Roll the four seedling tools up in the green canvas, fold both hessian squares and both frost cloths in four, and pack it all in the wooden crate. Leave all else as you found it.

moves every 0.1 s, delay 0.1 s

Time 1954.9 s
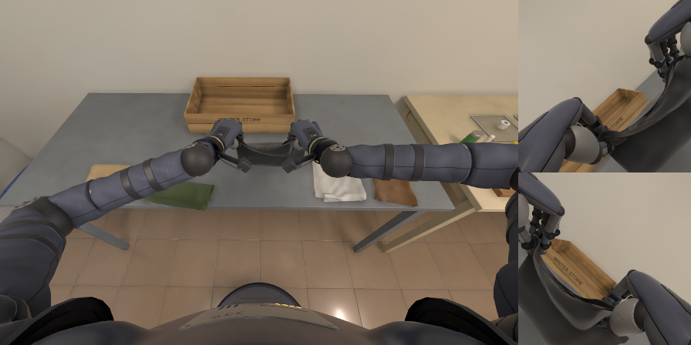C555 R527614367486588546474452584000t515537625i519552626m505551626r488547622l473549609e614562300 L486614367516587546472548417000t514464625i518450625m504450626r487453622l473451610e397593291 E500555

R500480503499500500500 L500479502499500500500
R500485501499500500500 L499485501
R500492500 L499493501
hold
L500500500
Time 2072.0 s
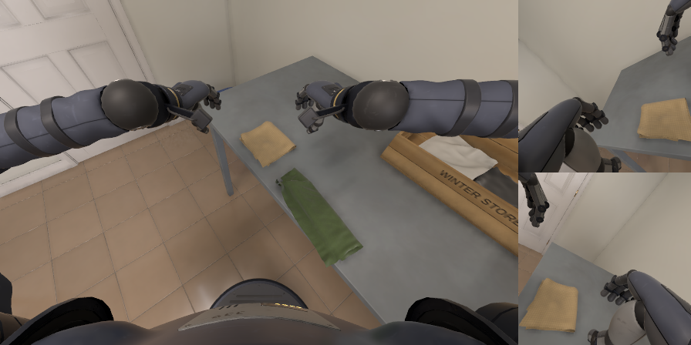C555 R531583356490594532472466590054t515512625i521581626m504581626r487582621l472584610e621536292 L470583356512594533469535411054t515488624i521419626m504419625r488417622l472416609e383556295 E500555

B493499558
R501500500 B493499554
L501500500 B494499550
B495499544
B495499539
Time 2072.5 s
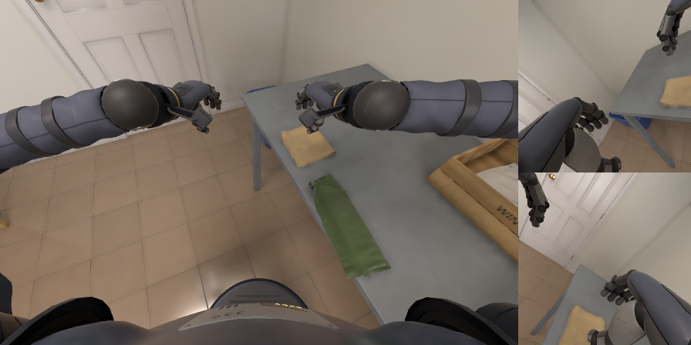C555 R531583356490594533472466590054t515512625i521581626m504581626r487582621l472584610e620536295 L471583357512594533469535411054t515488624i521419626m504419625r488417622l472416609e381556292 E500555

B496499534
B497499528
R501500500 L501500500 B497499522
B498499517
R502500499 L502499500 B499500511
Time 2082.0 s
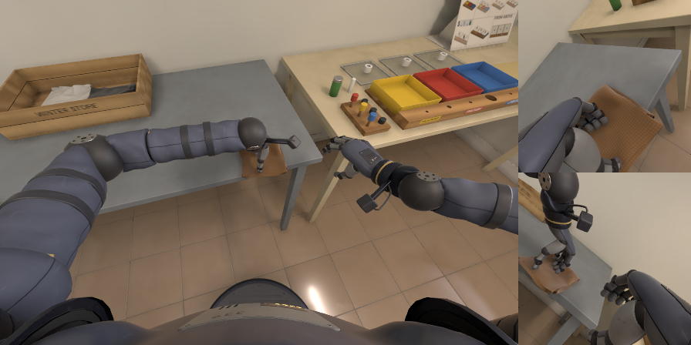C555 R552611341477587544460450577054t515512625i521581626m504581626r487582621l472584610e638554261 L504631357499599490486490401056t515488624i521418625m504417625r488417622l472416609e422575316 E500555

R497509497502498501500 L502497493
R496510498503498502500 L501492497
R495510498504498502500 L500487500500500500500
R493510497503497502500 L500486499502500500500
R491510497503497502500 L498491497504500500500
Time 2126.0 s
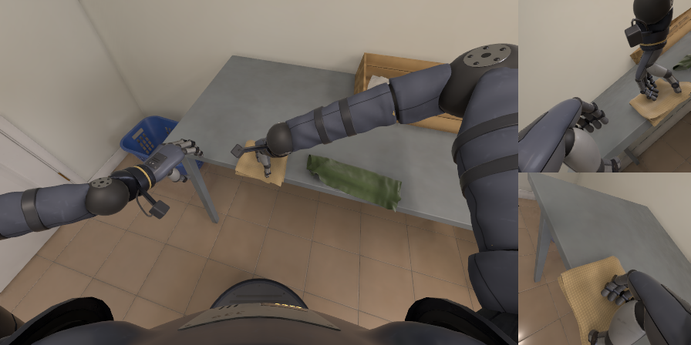C555 R505631353503600491472510596055t515512624i521582625m504582625r487582622l473584610e579538321 L455614340525585546458552426055t515488624i521419625m504418625r487418622l472415610e366559262 E500555

R500486500 L505509498503502498500
R500486499501500500500 L507509498503503498500
R501491497504500501500 L508510498503503498500
R502497494506501502500 L510510498503503498500
R503501489510501502500e506505499 L512509499502502499500
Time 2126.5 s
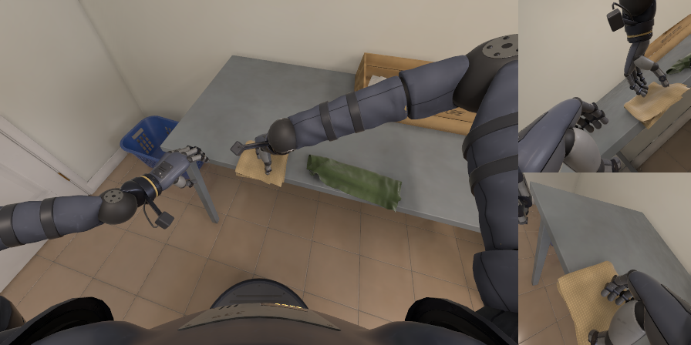C555 R505625352501600496473504596054t515512624i521582625m504582625r487582622l473584610e581536320 L459619339531581549457558431055t515488624i521419625m504418625r487418622l472415610e367564264 E500555

R503501484513501503500e507509499 L513509499502502499500e505508511
R503501481515501504500e509516499 L514509499502503498500
R504502479517501504500e507521500 L514508499502503498500
R505503478517501504500e503523501 L513507500502502499500
R504502478517501505500e499525502 L513506500502502499500
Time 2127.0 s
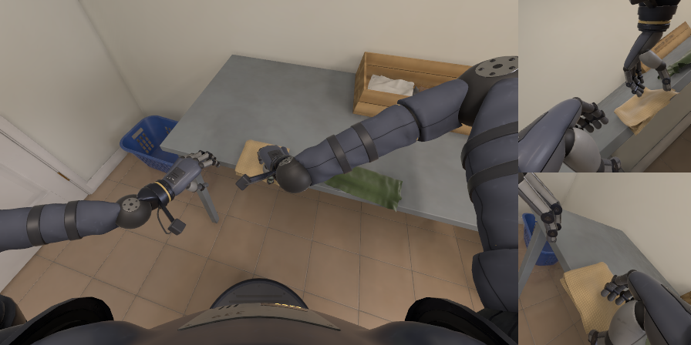C555 R507625343495597522475477594054t515512624i521581625m504582625r487582622l473584610e584542319 L466622339535579551455562435055t515488624i521419625m504418625r487418622l472415610e370568268 E500555

R504503478517501505500e500535499 L514506500
R504504478517501504500e502542497 L513506500501501500500
R504504480516501504500e501544494 L512505500501502499500
R504504483515501503500e501540493 L511505500501502499500
R503503487511501502500e501530493 L508503500
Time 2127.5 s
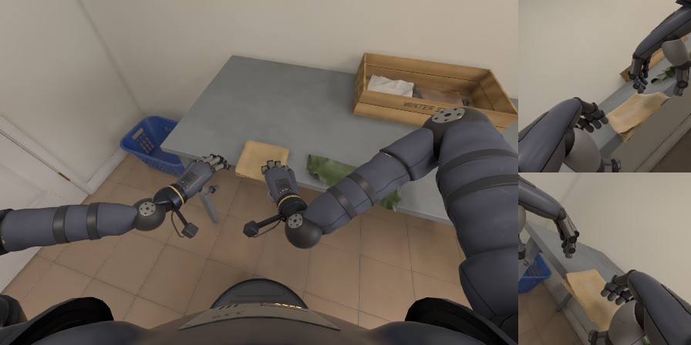C555 R508626333487585552480447582054t515512624i521581625m504582625r487582622l473584610e585561318 L473626339538577551454564438055t515488624i521419625m504418625r487418622l472415610e373573273 E500555

R502503490508501502500e501522494 L505502500
R502502495e500513496
hold
R500500500
hold
R500501501t500499500i500501500m500501500r500501500l500501500 L501500500
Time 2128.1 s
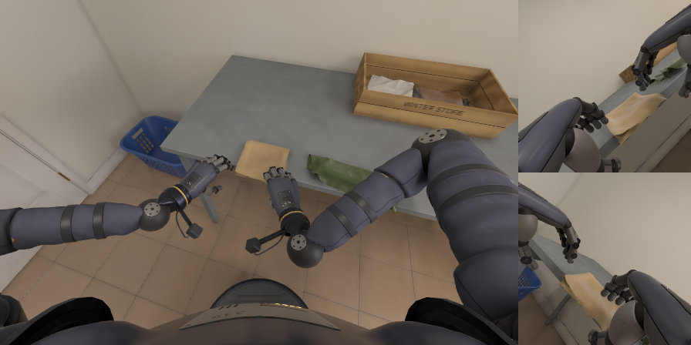C555 R509626330486579560482438577054t515512624i521581625m504582625r487582622l473584610e586571316 L475627339538577551454564438055t515488624i521419625m504418625r487418622l472415610e375575275 E500555

R500505505501499500500e505505496 L503502504501501500500
R499509509503498500500t500497500i500503500m500503500r500503500l500503500e510512492 L504505508501502499500
R499512514504497501500e512514490 L506507512501502499500
R499514518504497501500t501496500i500504500m500504500r500504500l500503500e512513490 L506508513501502499500i500499500m500499500
R499513519503498501500e511512490 L507508512501501499500
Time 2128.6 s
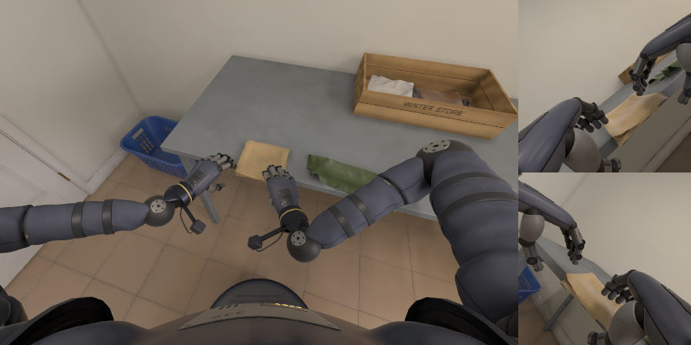C555 R508632336483576563480435573061t515509624i521585625m504585625r487586622l472589609e590577312 L477630344541575551453566441055t515488624i521418625m504418625r487418622l472415610e377578277 E500555

R499511518502498501500t500496500i500503500m500503500r500503500l500502499e509511491 L506507509502501499500t500501500r500499500l501499500
R498509518t500496500i500504500m500504500r500504500l500504499 L506506505502501499500
R498507517 L506505502501500499500t500501500i500499500m500499500r501499500
R499506517t500496500i500504500m500504500r500504500l500506498 L506504502502500498500
R499505516 L506504502t500501500i500499500r500499500l500499500
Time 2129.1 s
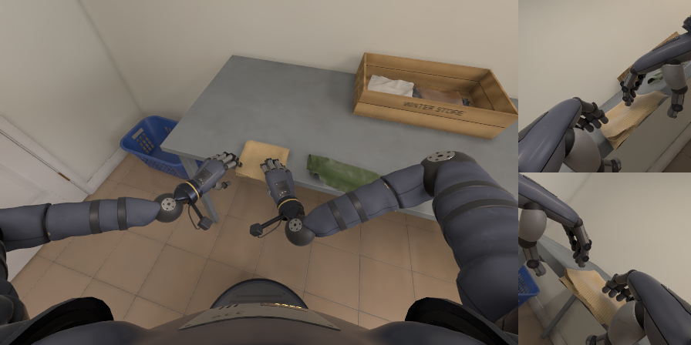C555 R508636345481574564479433571071t515504624i521590625m504590625r487591622l473590609e592579310 L481632347543573553454568443057t515489624i521417625m504417625r488417622l473414610e380582279 E500555

R501503516499500500500 L505505502501500499500
R502502515497500499500e500492503 L505504502501501499500t500502500i500498500m500498500r500498500l500499500
R502501513494500498500e500488505 L505506503502501499500
R501501510491500498500e501488504 L506507504502502499500t500502500i500498500r500498500l500499500
R501501507491500498500e501489503 L507506504501502499500
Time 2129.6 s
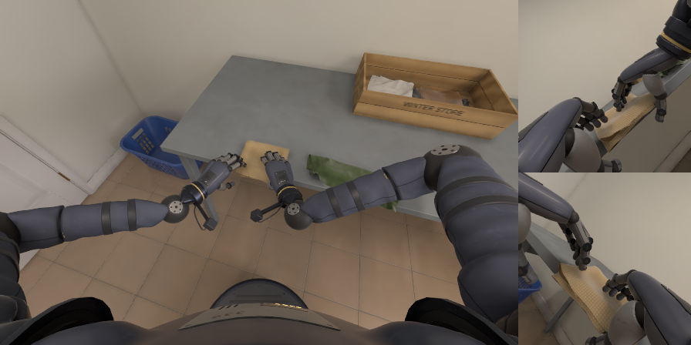C555 R508638353483579559478439576075t515502624i521592625m504592625r487593622l473594607e592576311 L484636348545571554455571446060t515491624i521415625m504415625r488415622l473413610e383586280 E500555

R501501503493500498500t500501500r500497500l500498501 L506505505501501499500t500502500i500499500m500498500r500498500l500499500
R500501500t500509500i500496500m500498500r500494500l500495502 L504504505501501499500r500499500l500499500
R500501498500500500500t501517500i500492500m500495500 L503502504501501499500i500499500r500499500
R501502497503500501500t501522499i500488500m500493500r500496500l500496501 L502501504501500499500
R502503495505500501500t501518498i500487500m500491500r500495500l500495500
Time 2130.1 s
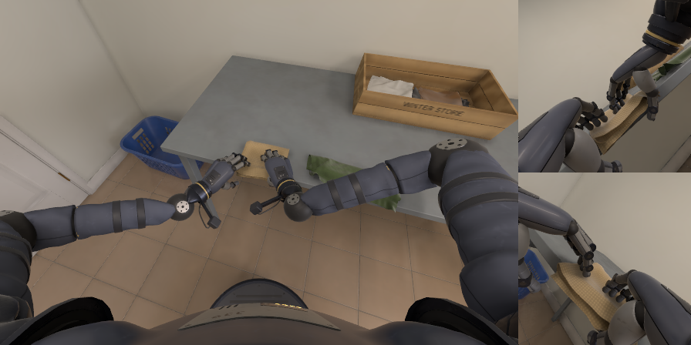C555 R508639354484582554477443579059t516515625i521589625m504590625r487587622l473589609e593574312 L487638351548568555455573448064t515493624i521414625m504413625r488413622l472411609e386589282 E500555

R502502495505500501500t500512499m500491500r500493500l500494500 L501500501
R501502496504500501500t499507499r500493500l500494500
Rt499504500m500493500r500494500l500495500 L500500501
Rt499502500i500494500r500494500l500496500 L500500501
Rt499501500l500497500
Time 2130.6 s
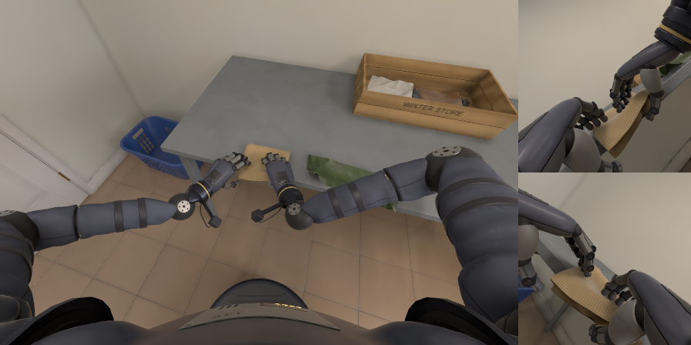C555 R509638353483578560478437575050t517517625i521583626m504583625r487579622l473578609e593577311 L487638351548568555455573448064t515493624i521414625m504413625r488413622l472411609e387589282 E500555

Rt499500500
Ri500496500r500496499
R501503499499500500500t499500500i500497500l500499500 L500501500500499500500t500503500i500497500m500497500r500497500l500497499
R501503498501500501500t499499500 L501501500501498499500
R502502497502499501500 L502501501502497499500t501503500i500497500r500497500l500497499
R502500497503498501500t499498500i500499500m500499500r501500500l500503500 L503502502502496499500t501504500i500496500m501496500r500496500l500497499
R501498496505498501500t499496500i500501500m500501500r500504500l500506500 L504503502502496498500i500497500r500497500
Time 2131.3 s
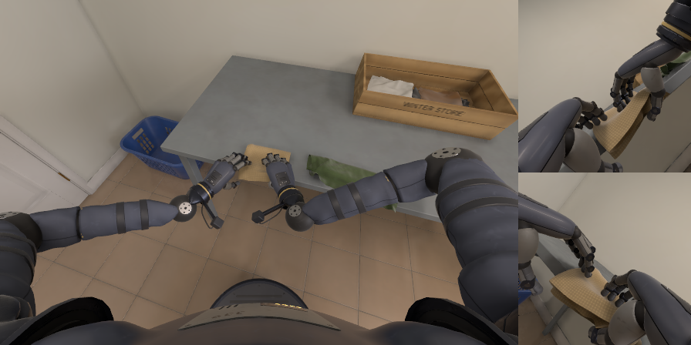C555 R509638352481576562478435573050t516516625i521581626m504581625r487577621l473577609e594578310 L487638352547567558458575448070t515496624i521410626m504410625r487410622l472408608e388592282 E500555

R501497495505498502500t499493500i500503500m500504500r500508500l500507500e501501499 L505502504502497498500t500504500i500496500m500496500r500496500l500497499
R502495495505499502500t499496500i500501500m500501500r500505500l500505500 L505501506t500503500
R503494496505500502500 L505502508t500503500i500498500m500498500r500498500l500498499
R503495496504500501500t500503500i500497500m500497500r500498500l500499500 L506501509r500499500
R502494497t500506500m500499500r500494500l500495500 L507500511m500499500
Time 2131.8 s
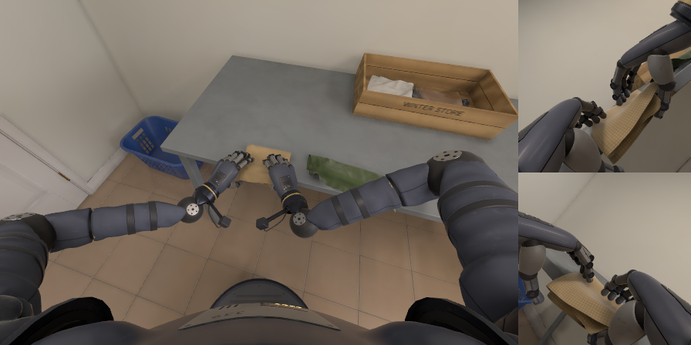C555 R510636350478569568478428566057t515510625i521583626m504583626r487583621l473585609e595579309 L490639355546564561461576448081t515501624i521406626m504406625r487405622l472405607e392594284 E500555

R501493497501500500500t500503500i500497500m500497500r500497500l500498500 L507500512l500498499
R501493498t500503500r500494500l500494500 L507500510e508501509
R500494498t501508498i500494499m500496499r500495500 L504500507t500497500i500502500m500503500r500502500l499500500e505499507
R501495498t500501500i500498500m500499500r500496500 L501497499t500490501i500503500r500506500l500502501
R501495498t500506499i500495499m500497499r500496500l500496500 L498495492499501501500t500482501i499507501m500505500l500502501
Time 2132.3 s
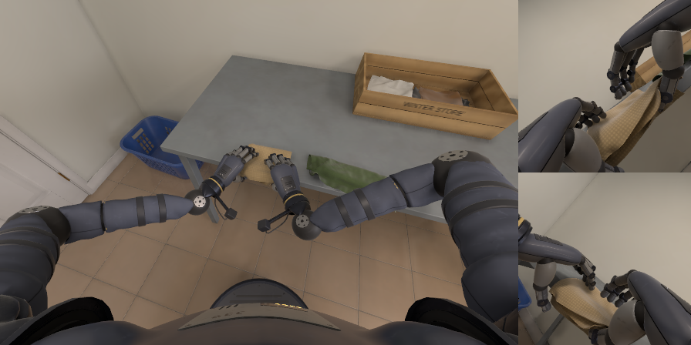C555 R510632348478568569478427565043t516519624i521577625m504578625r487575622l473577610e596577308 L493639360546564561461576448078t515500624i521407626m504407625r487406622l473408608e394594287 E500555

R500495498t499499500i500499500m500498500r500501500l500501500 L497494490t501477499i499511500m500506500r500505500l500502501
R500496499t500505500i500498500r500498500l500498500 L497493490499502501500t501482498i500511500m500507500r500504500l500503501
R500496500t500498501i500501501m500499501r500502500l500502500 L497493491499502501500t501485497i500511499m500509499r500508500l500507501
R500496501t500498500 L497493493499501501500t500493499m500509500r500511500l500511500
R501496501 L497494495499501501500t499514502i500497500m500502501r500502500l500502499
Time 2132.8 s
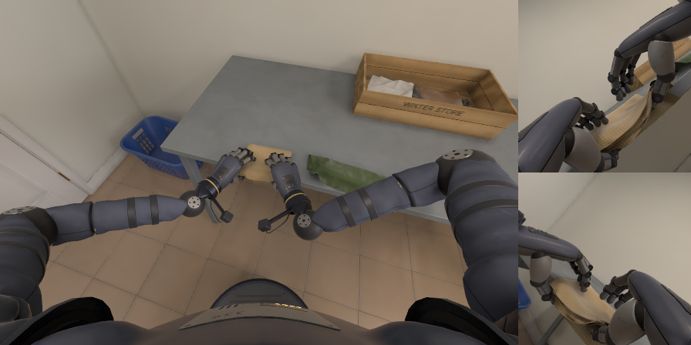C555 R511630348478568569478427565040t515521624i521575625m504576625r487574621l472576610e597576308 L492636355547566559459575448041t516475623i521421626m504416625r487415622l473413610e391592285 E500555

R501496501 L499495497t499517502m500498501
Re499496502 Ll500496500
hold
hold
R500500500
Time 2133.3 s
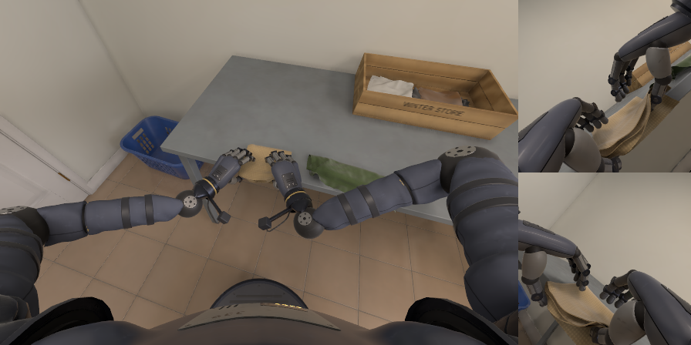C555 R511629348478568569478427565042t515518624i521576626m504576626r487576622l472577610e597575309 L491634354546567558458574448056t515489625i521418626m504417626r487417622l473415609e389590285 E500555

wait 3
L500499500t500498500m500501500r500501500
L499497499t500495500i500501500r500506500l500506500
L499495499499501501500t500490499i500504499m500503499
L499492500499502501500t500499500i500500499m500501500
L499491500t500494500i500503500m500503500r500504500l500503500
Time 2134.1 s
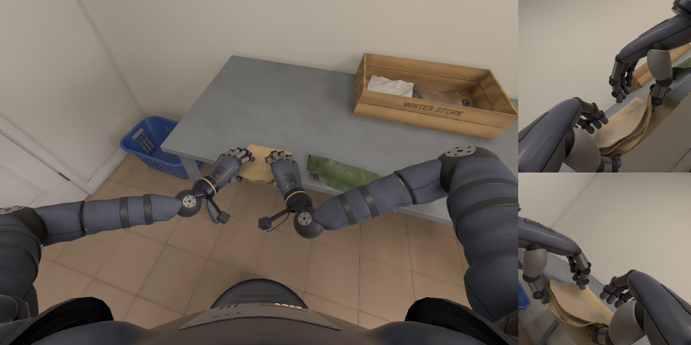C555 R511629349478568569478427565042t515518624i521576626m504576626r487576622l472577610e597575309 L491633353546568557457573448050t515484624i521419625m504419625r487422622l473420609e389590285 E500555

L500491501500501500500t500501500i500503500m500503500r500501500l500501500
L500492502500502500500t500497500i500502501m500501500r500502500l500502500
L500493503499501500500t500491499i500505500m500503500r500503500l500503500
L500495504t500496500m500505500r500504500l500504500
L500497503499500501500i500505500m500505500l500503500
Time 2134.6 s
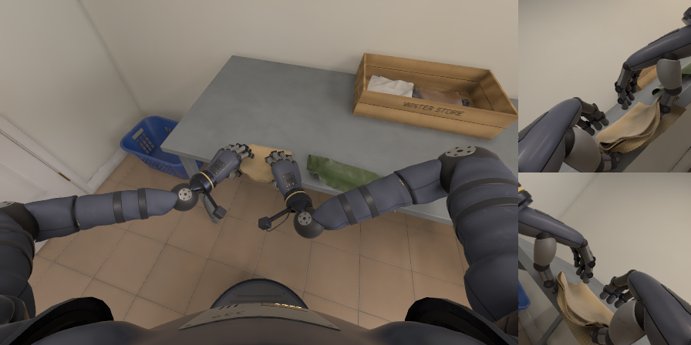C555 R511629349478568569478427565042t515518624i521576626m504576626r487576622l472577610e597575309 L491628354548569555455573448038t515476624i521425625m504423625r487426622l473424609e387586286 E500555

Lt500499500i500505500m500505500r500504500l500504500
L500500500499500501500t500498500i500505500m500505500
L499501499499500501500t500497500i500505500m500505500r500505500l500505500
L499502498t500497500i500504500m500505500
L499502498t500499500i500501500m500501500r500505500l500505500
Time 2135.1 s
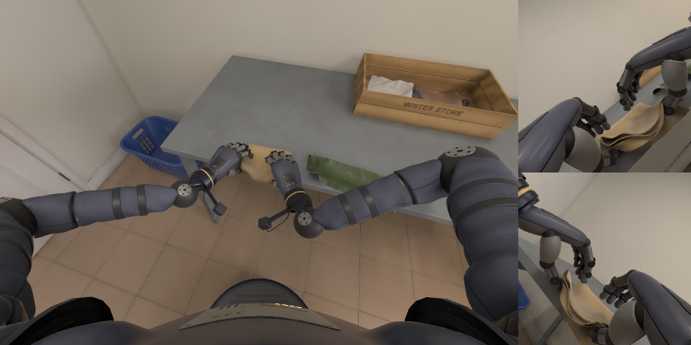C555 R511629349478568569478427565042t515518624i521576626m504576626r487576622l472577610e597575309 L490628355546570554454571447029t515475624i521432625m504431625r487431622l472429609e387585286 E500555

L499502498t500492498i500504499m500502499r500505500l500505500
L498502499499500500500t500496500i500505500m500505500r500505500l500505500
L499501499m500504500
L499501498t500499501i500504500m500504500r500504500l500504500
L499502498t500497500i500505500m500505500
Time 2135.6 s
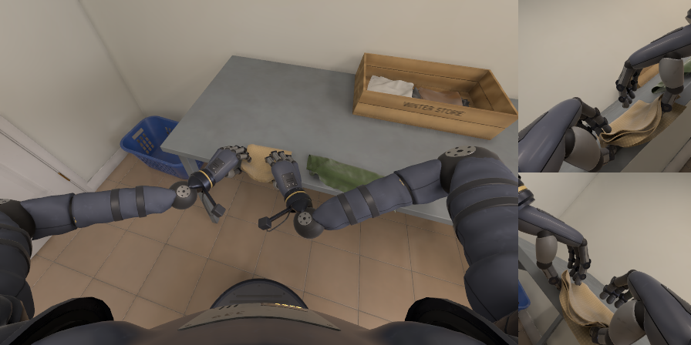C555 R511629349478568569478427565042t515518624i521576626m504576626r487576622l472577610e597575309 L490629354546571553454571446017t515470624i521438625m504437625r487439622l472437609e386585285 E500555

L499502498t500496500i500505500r500505500l500504500
L499501499t500496500i500504500m500505500
L499501499t500496500i500505500m500505500r500506499l500505500
L499501499t500496500i500505500m500505500r500506499l500506500
L499501499t499496500i500505500m500505500r500506500l501506500
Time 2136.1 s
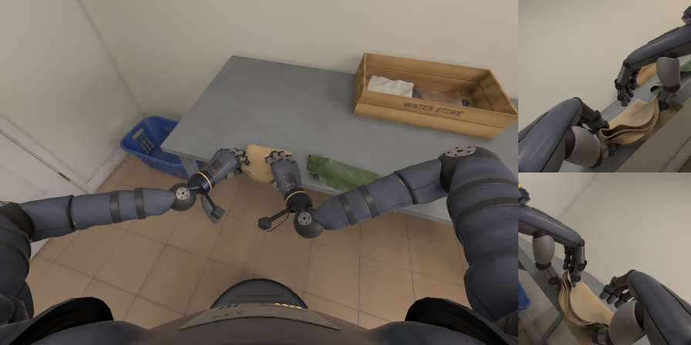C555 R511629349478568569478427565042t515518624i521576626m504576626r487576622l472577610e597575309 L489630353546571553454571446004t516464624i521445626m504444625r487447622l472444609e386586285 E500555

Lt499496500i500506499m500505500r500505500l501506500
Lt500494500i500506499m500505500r500504500
Lt500493499i500506498m500506499
Lt500490497i500506498m500504498
Lt501481494i499511496m500506497
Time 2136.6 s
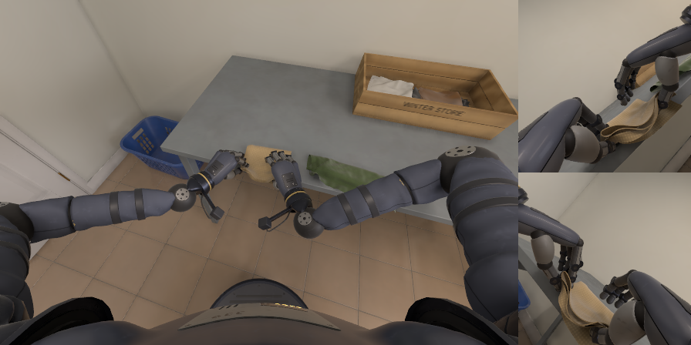C555 R511629349478568569478427565042t515518624i521576626m504576626r487576622l472577610e597575309 L489630353546571553454571446000t516463626i522448626m503448627r487453622l473451609e386586284 E500555

Lt502474490i498515494m501508496
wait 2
R500500499r500501500l500501500
R501500496
R502500493t500498501i500502500m500501500r500502500l500502500
R502501491
R501502490t500497500i500504500m500504500r500504500l500504500
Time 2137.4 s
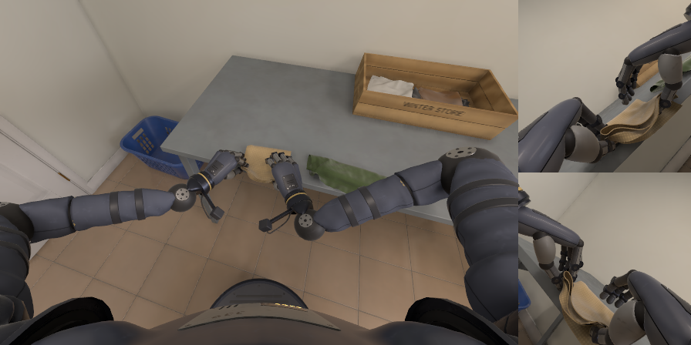C555 R511629347478568569478427565043t515517624i521576626m504576626r487577621l472579610e598575308 L489630353546571553454571446000t515463626i521448626m504449627r487453622l473451609e386586284 E500555

R500504490t500497500
R499505491501500501500
R498506492t500496500i500504500m500504500r500504500l500504500
R498507495501500501500r500503500l500503500
R499508498502500500500t500494500i500506500m500506500r500506500l501503500
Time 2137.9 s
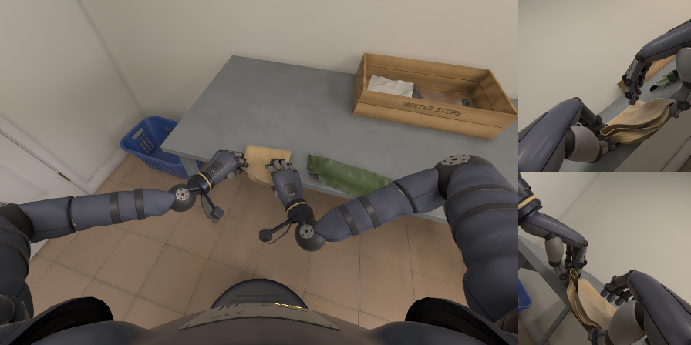C555 R511631342477567570479426564054t515512625i521582626m504582626r487582622l472585610e597580307 L489630353546571553454571446000t515463626i521448626m504449627r487453622l473451609e386586284 E500555

R500507500502500500500t500496500i500503500m500503500r500503500l500503500
R500506502502500501500t500493500i500506500m500506500r500506500l501503499
R499507502l500504499
R499507503501500500500t500494500i500506500m500506500r500506500l500506498
R500506504501500500500t500495500i500505500m500505500r500505500l499507497
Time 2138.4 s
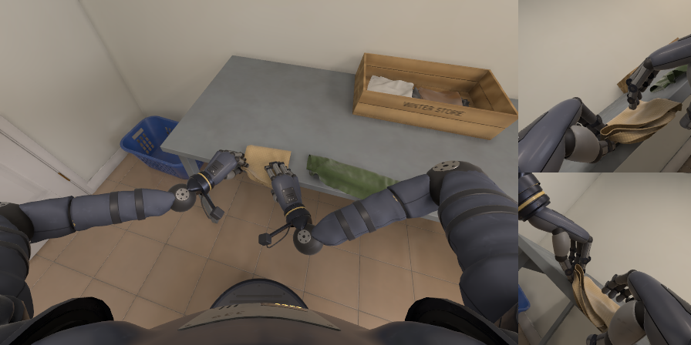C555 R511635342476565572480424562069t515505625i521589626m504589626r487589622l473588610e596583306 L489630353546571553454571446000t515463626i521448626m504449627r487453622l473451609e386586284 E500555

R500506508t500495500i500505500m500505500r500505500l499505498
R500505511r500504500l500504498
R500504512
R500502513
R501501513
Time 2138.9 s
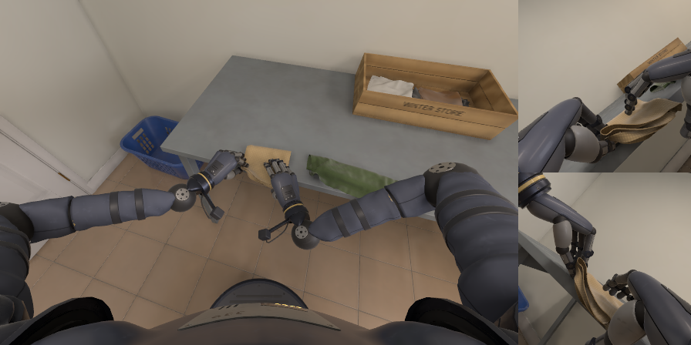C555 R511638347476564573480423561081t514498625i521595626m504595626r487596622l473594607e595584306 L489630353546571553454571446000t515463626i521448626m504449627r487453622l473451609e386586284 E500555

R501500511
R502499510
R501498509
R501498507e499495503
R500499504
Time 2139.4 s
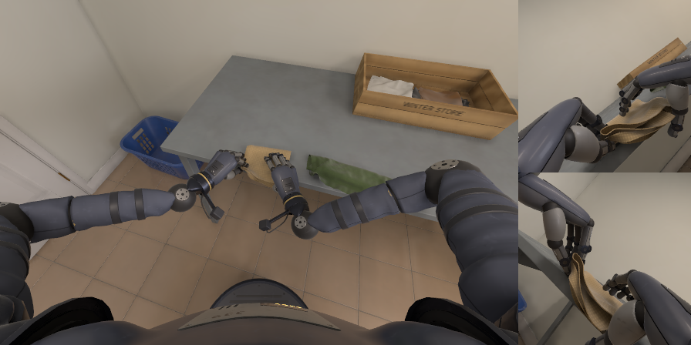C555 R511638353476564573480424561082t514498625i521595626m504595626r487596622l473594607e595582307 L489630353546571553454571446000t515463626i521448626m504449627r487453622l473451609e386586284 E500555

R500499502
hold
hold
hold
R498500501503500501500t501501500r500495500l499499501
R496499502506500502500t501507501i499498500m500498500
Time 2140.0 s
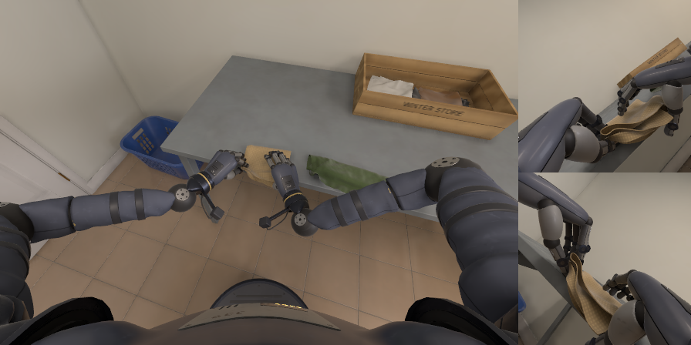C555 R511638354476564573480424561082t514498625i521595626m504595626r487596622l473594607e595581307 L489631353546571553454571446000t515463626i521448626m504449627r487453622l473451609e386586284 E500555

R496497501507500502500t500503500i500497500m500497500r500497500l499501500
R497495499507500502500t500502499m500496499r500499500l500501500
R498496496505500502500t500498499i500500499m500500499r500499500l500499500
R499498495503500501500t500504500i500499500m500499500r500496500l500496501
R500499495502500501500t500512500i500494500m500496500r500495500l500496501
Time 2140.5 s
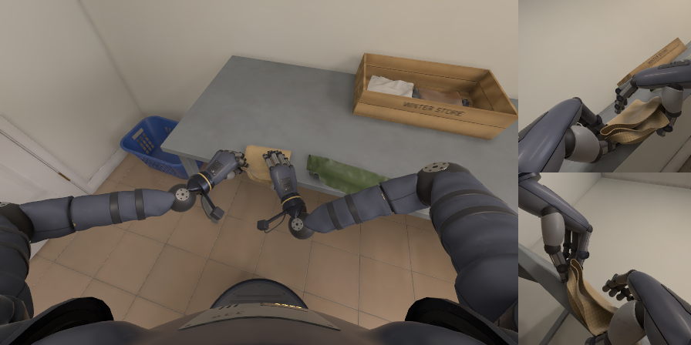C555 R509636354474555580483416552075t515501624i521592626m504592625r487592622l472593608e593585307 L489631353546571553454571446000t515463626i521448626m504449627r487453622l473451609e386586284 E500555

R499499494t500513500i500493500m500495500r500496500l500497501
R499499494t501518500i500490500m500493500r500496500l500497501
R499497494t500498500i500501500m499500500r500502500l500502500e499499501
R499496494m500502500e499498502
R500496495t498495499i500503499m500501500r500501500l500501500
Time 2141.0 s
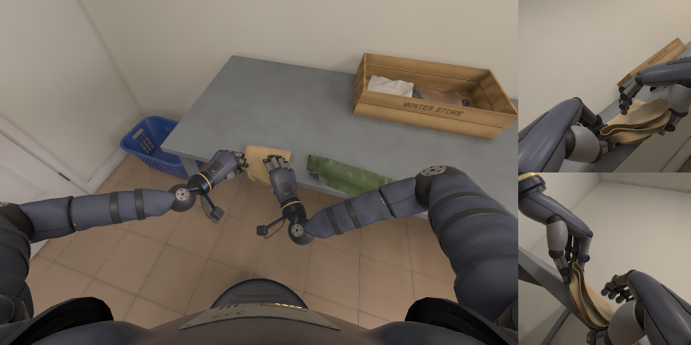C555 R509635351474553581484415550062t516509625i521586626m504587625r487587622l472590609e592586306 L489630353546571553454571446000t515463626i521448626m504449627r487453622l473451609e386586284 E500555

R500497496t499499499
R500496497t500503500i500498500m500497500r500497500l500497500
R500495497t500506500i500497500m500498500r500493500l500493500
R500494498t500503500m500497500r500497500l500498500
R500495499t500506500i500496500r500495500l500496500
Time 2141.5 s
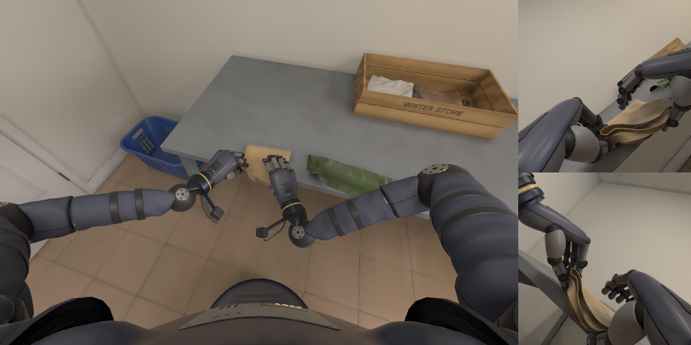C555 R509632349474553580483415551060t515510624i521585625m504585625r487583622l472584609e593585306 L489630353546571553454571446000t515463626i521448626m504449627r487453622l473451609e386586284 E500555

R500495500499500500500t500500501i500499500m499500500r500501500l500501500
R500496500t500499500m500499500
R500497499
hold
hold
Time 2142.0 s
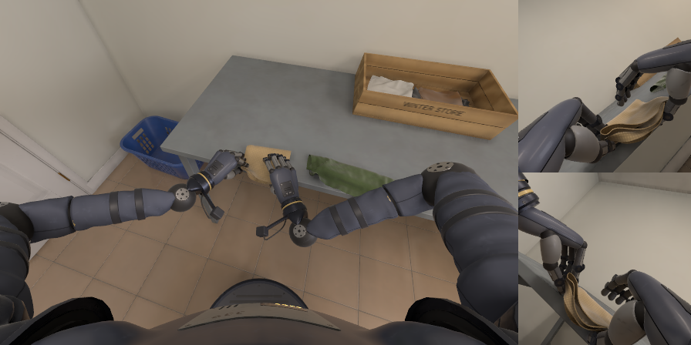C555 R509630348474554580483416551058t515510624i521583625m504584625r487583622l472585609e594584306 L489630353546571553454571446000t515463626i521448626m504449627r487453622l473451609e386586284 E500555

hold
R500498500499500499500t500504500i500498500m500499500r500494500l500494500
R500496500497501499500t500510500i500495500m500498500
R501494501496501499500t500502500i500499500m500499500
R501493502495501498500t500506500i500496500m500497500r500497500l500497500
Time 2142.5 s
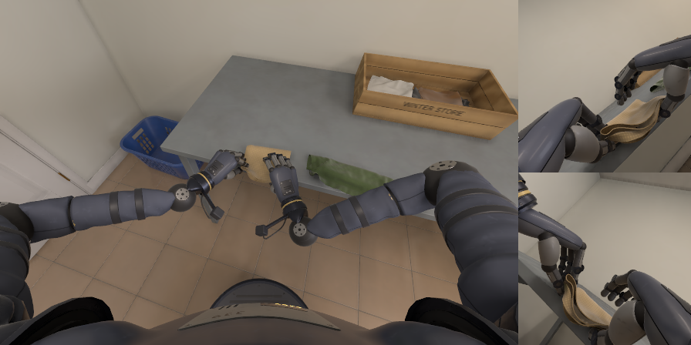C555 R509629348475557578483418555050t515516624i521580625m504582625r487578622l472580609e595582307 L489630353546571553454571446000t515463626i521448626m504449627r487453622l473451609e386586284 E500555

R502494504493501497500t500501500m500497500r500499500l500499500e503487504
R501495505492500498500t500502500i500495500m500495500r500499500l500499500e504486504
R501497506494500499500t500501500i500499500m500499500r500497500l500498500e504489503
R501499505495500499500t500507499i500497500m500499500r500496500l500497500
R502499505497500499500t500501500i500499500m500498500r500500499l501500500
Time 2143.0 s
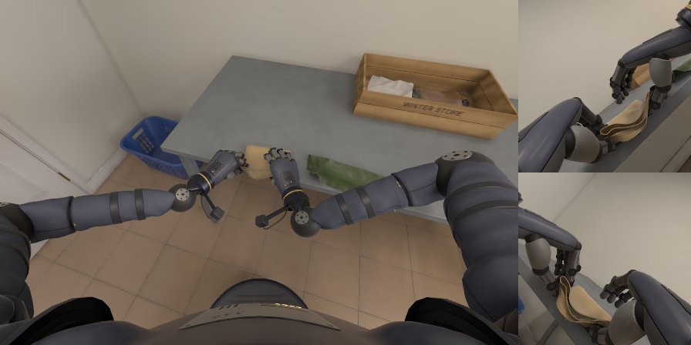C555 R510627351478567571480426564042t515519624i521576625m504578625r487574622l472576609e597577308 L489631353546571553454571446000t515463626i521448626m504449627r487453622l473451609e386586284 E500555

R501500504t500506500i500496500m500497500r500497500l500497500
Rt500497500i500501500m500498500r500502500l500502500
Rt500497500i500501500l500502500
hold
hold
